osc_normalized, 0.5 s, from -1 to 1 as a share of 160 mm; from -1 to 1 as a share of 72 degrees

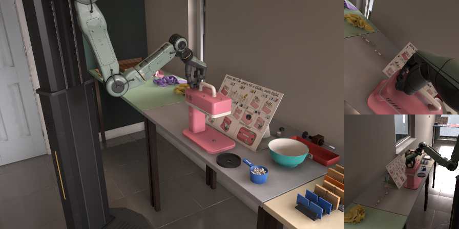R 343 427 1071, 0 0 -100, 34 94 0, 13, tips 19 34 148, 21 78 150, 8 54 76, -13 51 68. Base. Camera 1037 -950 1549, -48 79 -39, 86 51 -3

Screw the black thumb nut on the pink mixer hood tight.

[-0.001, 0.002, 0.001, 0.001, -0.002, 0.602, 0.80, 0.008, 0.009, -0.002, 0.000, -0.009, -0.002, 0.001, -0.006, 0.079, 0.001, -0.014, 0.070, 0.000, 0.000, 0.000]
